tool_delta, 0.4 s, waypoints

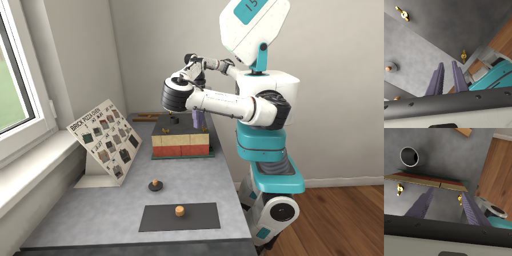R -5 335 1221, 1 100 -1, 100 -1 5, 72. L 18 339 883, 0 100 0, 72 0 69, 20. Base. Camera 521, -1 37 93, 100 3 0

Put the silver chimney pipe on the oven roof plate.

R549413515500501542503 L487442514500499483500
